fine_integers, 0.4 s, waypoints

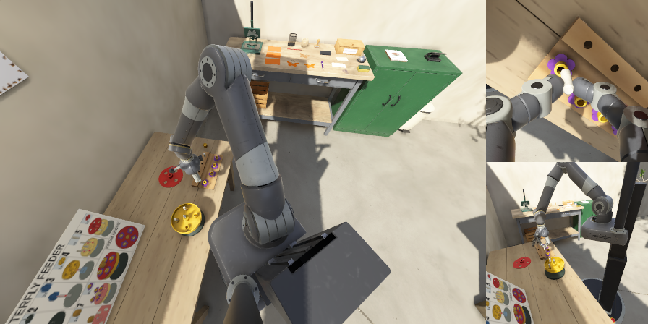R 499 123 128, 1 -1 -100, 100 -7 1, 5, tips 0 -14 175, 30 101 174, 0 14 177, -30 101 174. Base. Camera -1 121 942, 46 -28 -85, -52 -85 0
49947,12270,12777,22931,21330,39,515,0,-1432,17503,3034,10053,17421,0,1412,17734,-3034,10056,17417,0,0,0

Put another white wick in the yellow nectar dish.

41274,16656,14913,23016,21358,-51,0,0,513,16503,3034,9899,17508,0,-1687,16129,-3034,9903,17505,16,0,-7
